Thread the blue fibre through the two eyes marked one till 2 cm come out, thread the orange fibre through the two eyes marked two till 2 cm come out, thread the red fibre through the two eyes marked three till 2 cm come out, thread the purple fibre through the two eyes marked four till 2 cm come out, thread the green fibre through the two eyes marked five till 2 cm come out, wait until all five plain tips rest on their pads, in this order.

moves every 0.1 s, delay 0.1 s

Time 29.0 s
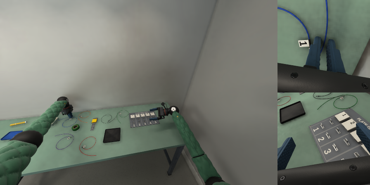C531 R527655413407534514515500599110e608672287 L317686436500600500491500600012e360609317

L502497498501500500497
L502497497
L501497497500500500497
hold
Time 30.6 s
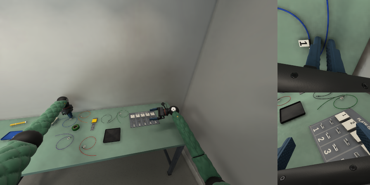C531 R527655413407534514515500599110e608672287 L317686436500600500491500600012e360609317

L502497497500500500500
L502497497500500500497
hold
L502497498500500500497
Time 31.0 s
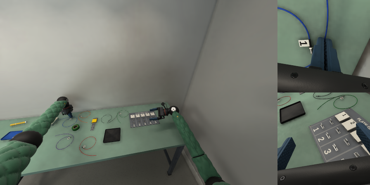C531 R527655413407534514515500599110e608672287 L317686436500600500490500600002e360609317

hold
hold
L502498497500500501507
hold
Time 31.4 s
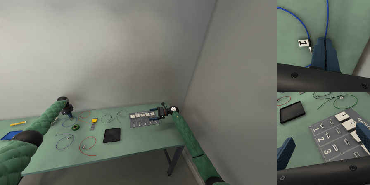C531 R527655413407534514515500599110e608672287 L317686436500600500491500600001e360609317

hold
L501497497500500500507
hold
L502498498
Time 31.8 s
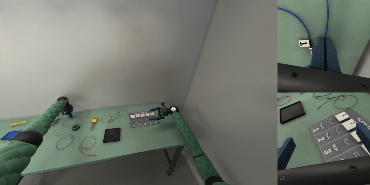C531 R527655413407534514515500599110e608672287 L317686436500600500491500600002e360609317

hold
hold
hold
L502485498
L501470498
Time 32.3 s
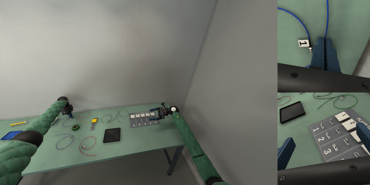C531 R527655413407534514515500599110e608672287 L317686436500600500491500600002e360609317

L501453498
L501442498501500500500
L501435499503501501500
L501436499506503503500e489490495
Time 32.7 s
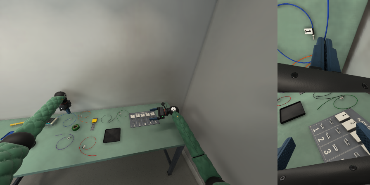C531 R527655413407534514515500599110e608672287 L317668436499600501491499600002e353606313

L504435500511506506500
L509439499515508509500
L513447499517509512500
L517455498518510513500
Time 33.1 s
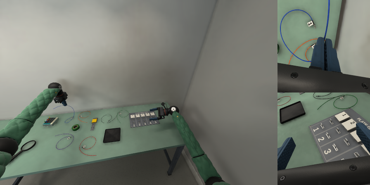C531 R527655413407534514515500599110e608672287 L319642436491598516499484599002e343605302

L521463497519510514500
L523468496519510514500
L527472496518511514500
L530475495517511515500
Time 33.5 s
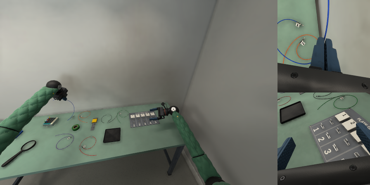C531 R527655413407534514515500599110e608672287 L327625435476586544519459589002e333607287

L536478492516511516500
L543479489515512516500
L551483486512513515500
L559487484509514515500
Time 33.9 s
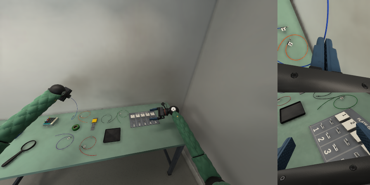C531 R527655413407534514515500599110e608672288 L341616432468566568544447573002e328610276

L562492483503515513500
L564496481498515511500
L563498481496514510500
L564499481496515510500e506501512
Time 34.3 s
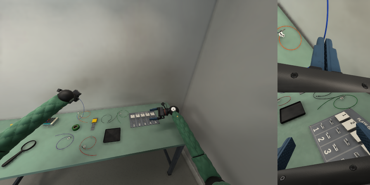C531 R527655413407534514515500599110e608672288 L367612425472555578568454557002e327612272

L564499480496515510500e506500514
L562498480496515509500e509502516
L564499480496515509500e511504519
L564499480496515509500e513504521
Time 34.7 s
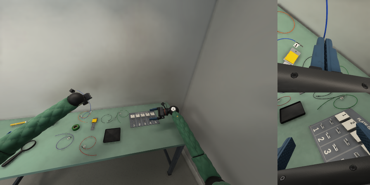C531 R527655413407534514515500599110e607672288 L391612417479556580583467545002e329612276

L564499481497516509500e514506521
L563498481497516508500e516505523
L564500479494516508500e518503528
L563501478490516508500e521499534
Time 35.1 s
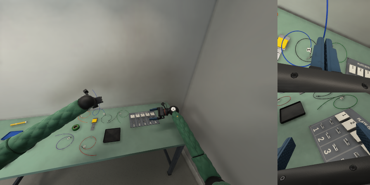C531 R527655413407534514515500599110e607672288 L417613409490557581595481525002e334614284

L561502479485516507500e523496539
L556504479482515506500e527494542
L551505480480514506500
L547506480479513506500
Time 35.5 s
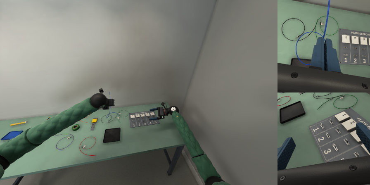C531 R527655413407534514515500599110e607672288 L444614400501570572600494504002e343612299

L546507480478513506500
L544509480478512506500
L545513479478511506500e540496537
L545520478478511506500e535486536
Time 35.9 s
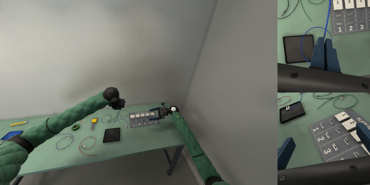C531 R527655413407534514515500599110e607672288 L464617392505588546599502485002e357609315

L540533481479509505500e527477532
L530545484482507505500e524488522
L515554490488504503500e517510506
L504561495493502501500
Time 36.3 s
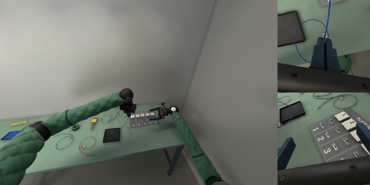C531 R527655413407534514515500599110e606672287 L483632383500599513595504468002e369603328

L498563498497501500500
L498561499
L499560499
L501555499
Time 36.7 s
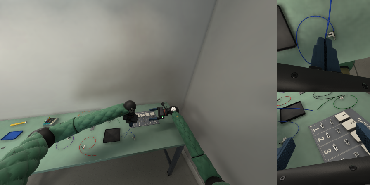C531 R527655413407534514515500599110e607672287 L485660382499600506594503466002e372614324

L503544500
L504531500
L505518500
L505512500
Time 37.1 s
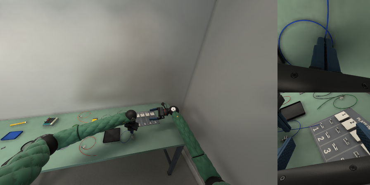C531 R527655413407534514515500599110e607672287 L486680382499600506594503466002e374622320

L503505500
L501501499
hold
hold
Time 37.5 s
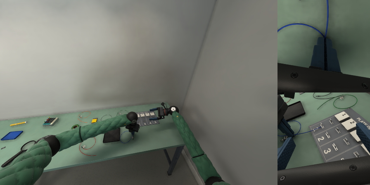C531 R527655413407534514515500599110e607672287 L488683382499600506594503466002e376624320

hold
hold
L498499499
L497499499
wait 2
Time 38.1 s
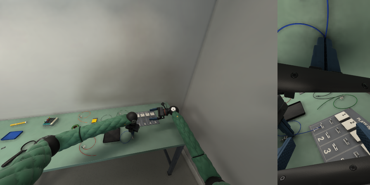C531 R527655413407534514515500599110e607672287 L487684382499600506594503466002e376624320

hold
L499498499502499501500
L499498499505499501500
L499498499
hold
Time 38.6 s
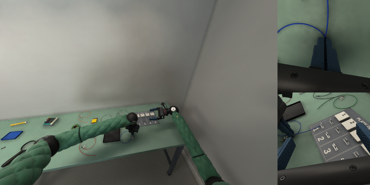C531 R527655413407534514515500599110e607672287 L487683382498599511594505467002e375624320

hold
hold
L499499500
L499499500501500500500
L499499501
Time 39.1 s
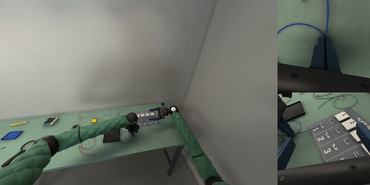C531 R527655413407534514515500599110e607672287 L487683383498599511594505467002e375624320

L498499502
L498498504
L498498505
L498498507
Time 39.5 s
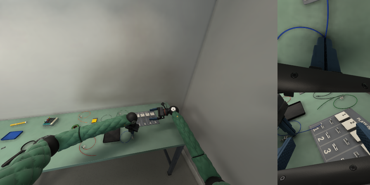C531 R527655413407534514515500599110e607672287 L486683384498599511594506467002e375623320

L497499510
L496499513
L496498513
L497498510
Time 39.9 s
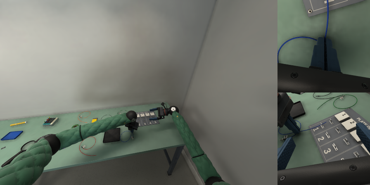C531 R527655413407534514515500599110e607672287 L485684389498599511594506467002e376623321

L498498507
L499498503
hold
hold
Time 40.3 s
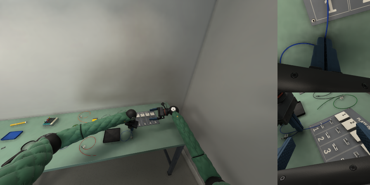C531 R527655413407534514515500599110e607672287 L485683392498599511594506467002e377622322

hold
L499499500499500500500
L499498501
L499498503
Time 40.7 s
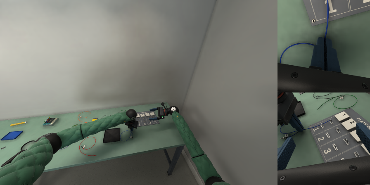C531 R527655413407534514515500599110e607672287 L485683393498599511594505467002e377622322

L500498505
L501499508500497499500
L502499512501493499500
L503499516501490499500
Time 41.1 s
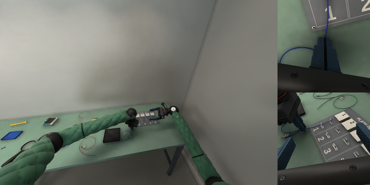C531 R527655413407534514515500599110e607672287 L485683396498599510595505470002e378621323

L504498519501488499500
L503498516500490499500
L501497511499493499500
L500497508499494499500
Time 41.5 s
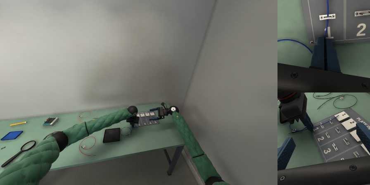C531 R527655413407534514515500599110e606672287 L487683403498599510599503485002e383623325

L501497506499495499500
L500498503
L499498500500499500500
L499499499
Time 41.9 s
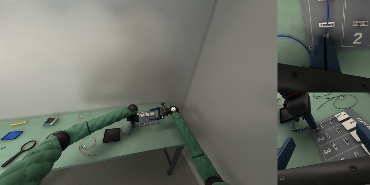C531 R527655413407534514515500599110e606672287 L487683406499600508600502490002e386623327

hold
L499499499500500500510
L499498499
hold
hold
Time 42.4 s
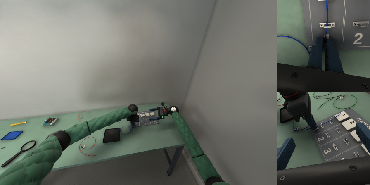C531 R527655413407534514515500599110e606672287 L487683406498600508600502491012e386623327

hold
hold
R506498500 L499486499
R514498502 L498472499501501500540
R522499504 L492457500503503499540
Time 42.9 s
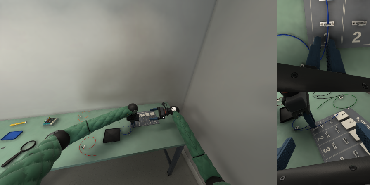C531 R529655413407534514515500599110e607672287 L487679406498600509600502491012e386622327

R526499504 L483449501507506499540
R523498503e505496506 L473454502512512499540
R517498503 L464465503515517501540
R508498501 L463477503516518503532
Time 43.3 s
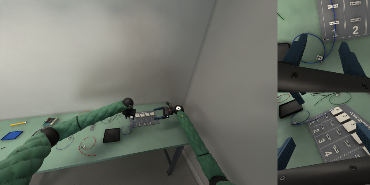C531 R539655415407534514515500599110e611670287 L478660407501598522597504478068e374613326

R502499500 L465482504517518504500
L468487504516518506500
L467489504516518508500
L467490503516517509500
